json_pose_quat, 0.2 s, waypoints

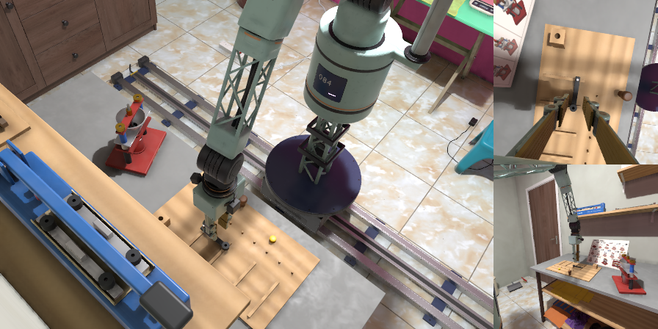R 813 75 99, -1 -1 -100, -100 -1 1, 38. Camera 1284 482 1262, -49 -34 -80, -65 76 7
{"arm": {"position": [0.813, 0.075, 0.099], "rotation": [0.009, 0.711, -0.703, 0.001], "gripper": 0.038}}

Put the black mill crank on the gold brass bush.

{"arm": {"position": [0.814, 0.078, 0.082], "rotation": [0.000, 0.711, -0.703, -0.001]}}
